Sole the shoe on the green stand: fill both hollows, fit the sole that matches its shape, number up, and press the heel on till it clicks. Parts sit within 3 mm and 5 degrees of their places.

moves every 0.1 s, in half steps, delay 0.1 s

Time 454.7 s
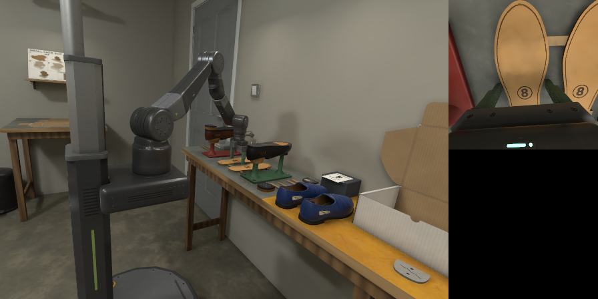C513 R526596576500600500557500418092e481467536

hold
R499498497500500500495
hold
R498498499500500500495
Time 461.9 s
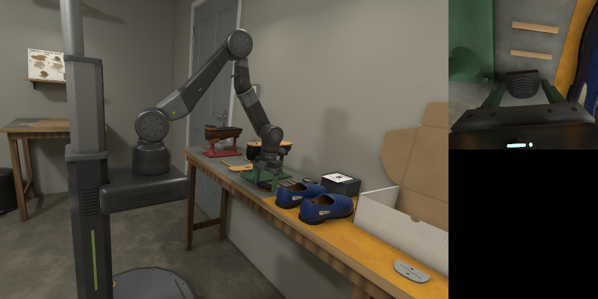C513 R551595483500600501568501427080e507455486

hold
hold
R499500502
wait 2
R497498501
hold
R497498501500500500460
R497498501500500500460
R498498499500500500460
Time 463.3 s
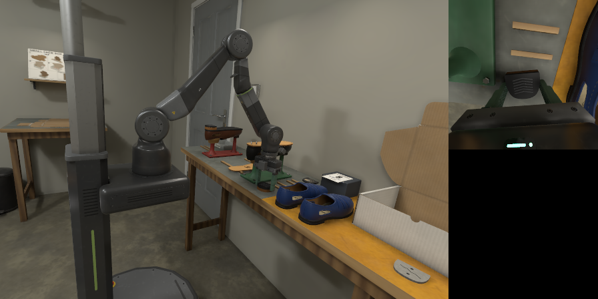C513 R551595483500600500568500427067e506455486

R497500501500500500490
hold
hold
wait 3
R497478501
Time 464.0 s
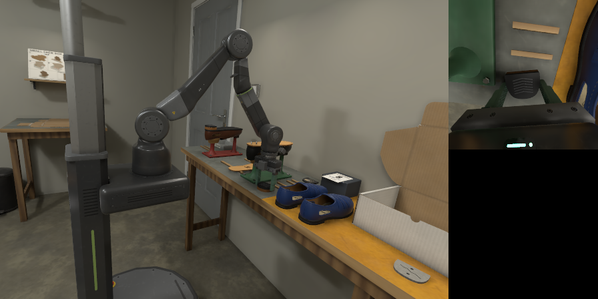C513 R551595483500600500568500427067e506455486

R497450501
R500418500500504500500
R498398499500508500500
R497386501500510500500
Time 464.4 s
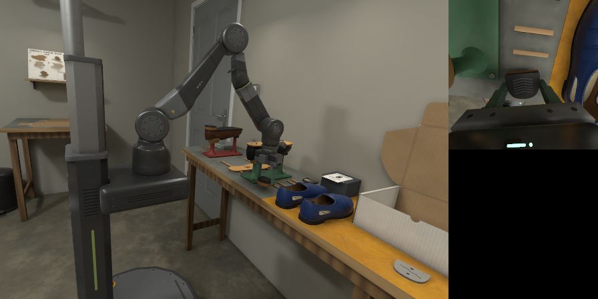C513 R551583483500600500566500425067e496446483

R496384502500512500500
R492384512500512500500
R487390525500512500500
R474406548499510502500
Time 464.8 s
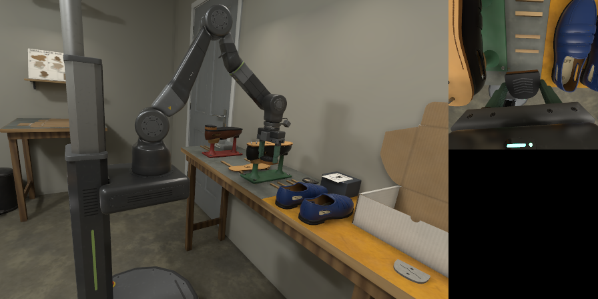C513 R549556486501600500559500419067e480436479

R464426567499510502500
R456456584500512500500
R453482586500512500500
R458496573
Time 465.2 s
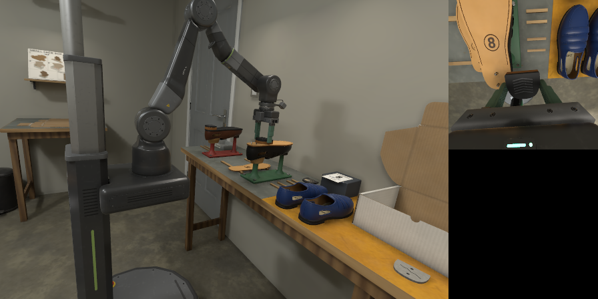C513 R542546499500600499553499415067e469432482

R471500553502502501500
R486500526
R495500508
hold
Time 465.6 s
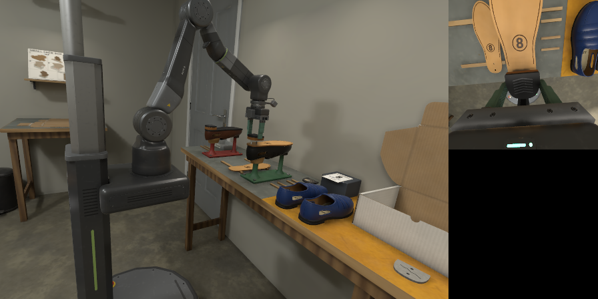C513 R537546509500600500551500414067e467432484

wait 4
R499500497
hold
hold
hold
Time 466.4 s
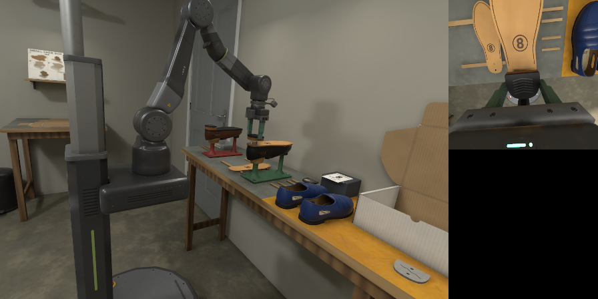C513 R537546509500600500551500414067e468432484

R497508498501502498500
R497516498
R498518499
R500514500
R498512499
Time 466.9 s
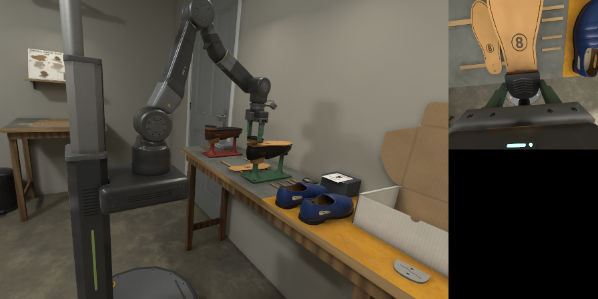C513 R537549509500600500550500414067e469432485

R498512499
hold
R498502499
hold
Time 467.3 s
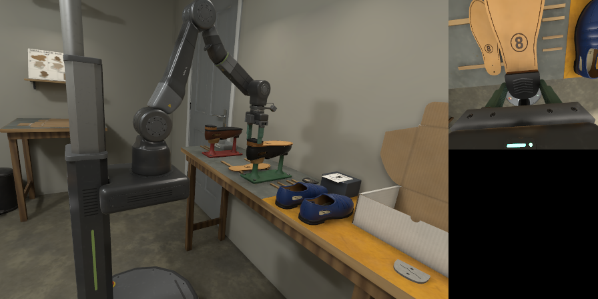C513 R537551509500600500551500414067e470433486

hold
R498506499
R498512499
R498516499
R498522499
R498524499
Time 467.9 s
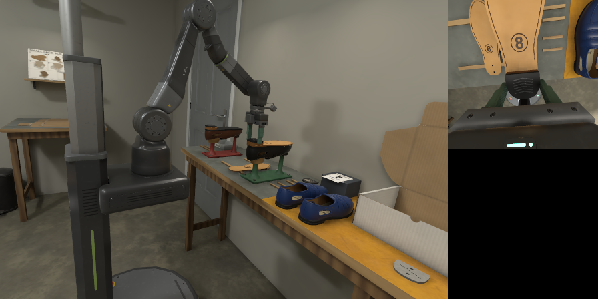C513 R537552509501600501551501414067e470433486

R497528498
R497530498
R497534498
hold
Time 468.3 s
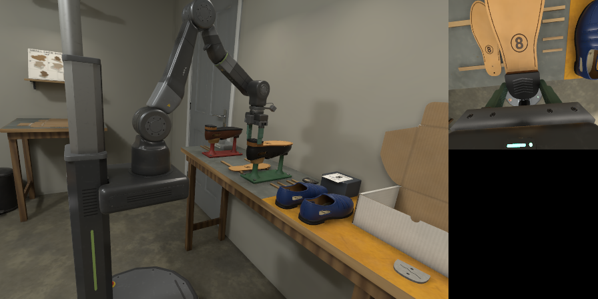C513 R537552509502600502551500414068e470433486

hold
hold
R497522498
R497512498
R497506498497500505500
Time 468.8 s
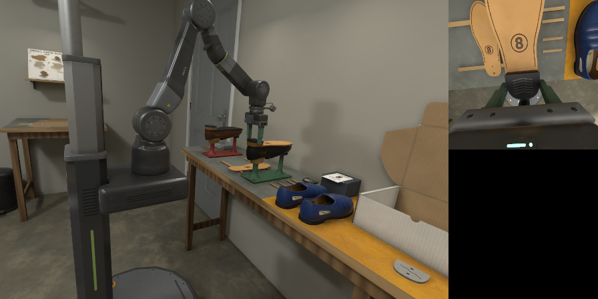C513 R537552509502600501551500414067e470433486

R497500498
R497498498
R498496499
hold
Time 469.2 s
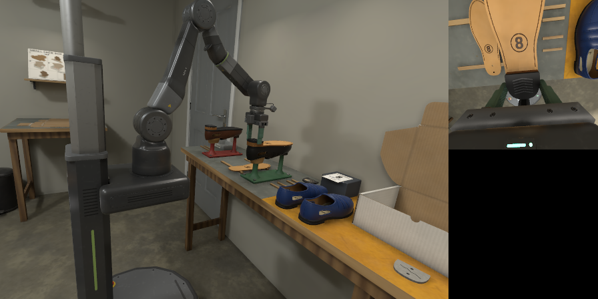C513 R537552509501600500551500414067e470433486

hold
R498496499500500500517
hold
hold
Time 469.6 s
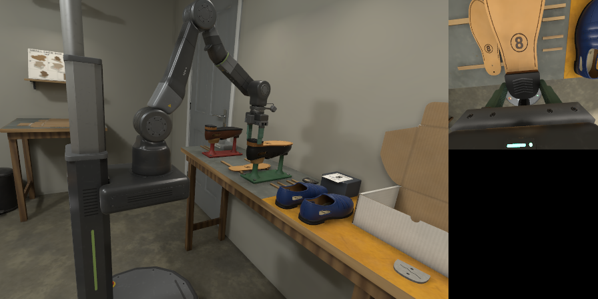C513 R537551509500600500551500414078e470433486

hold
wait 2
R496488500
R496466500
R492440495
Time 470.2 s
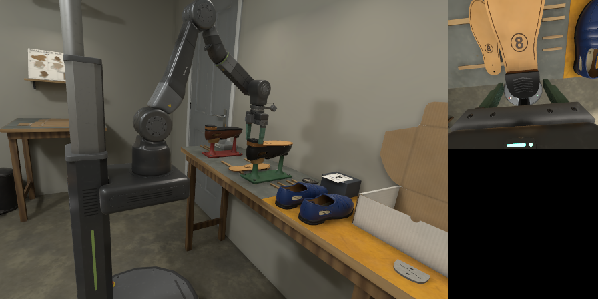C513 R537550509500600500551500414084e468432485

R483418489
R475420484
R472440485
R479466489
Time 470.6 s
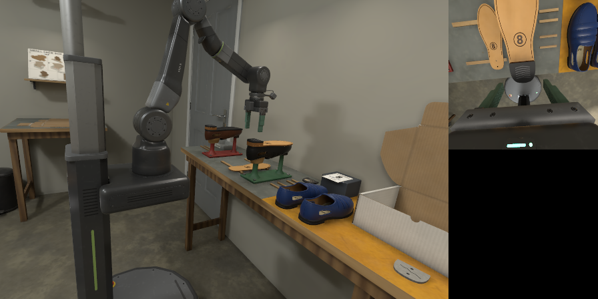C513 R533534507501600500551500414084e458428478

R490486494
hold
R500500500
hold
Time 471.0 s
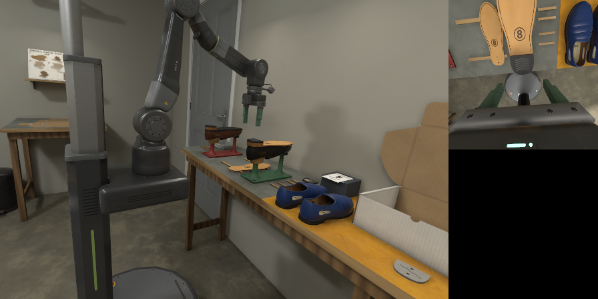C513 R532531505500600500551500414084e456427477

hold
hold
hold
hold
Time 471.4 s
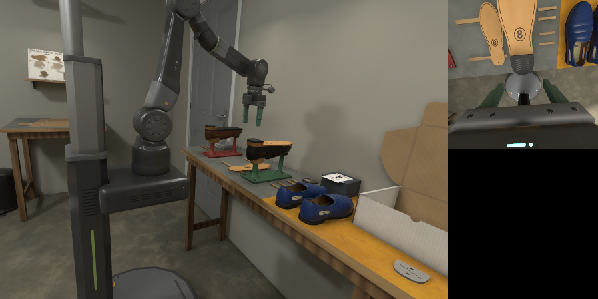C513 R532531506500600500551500414084e456427477

hold
hold
hold
hold
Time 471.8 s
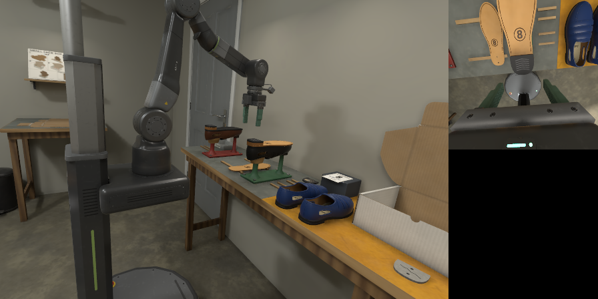C513 R532531506500600500551500414084e456427477

done
